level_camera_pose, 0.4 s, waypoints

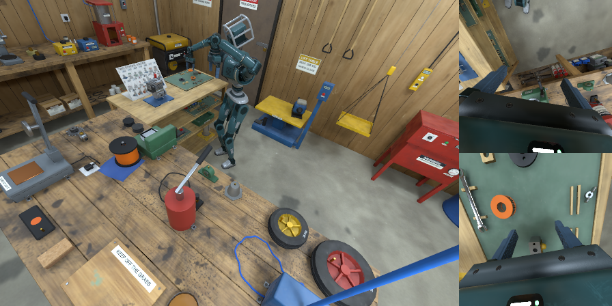R -366 930 2360, -1 98 -19, -87 9 48, 76. L -47 536 1339, -1 100 0, 42 0 -91, 110. Base. Camera 1887, 8 69 72, 99 -12 0
R409732840499598481413509548076 L488634585499600500542500409110 B500500500

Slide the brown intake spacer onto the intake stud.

R432742868499600500417499555076
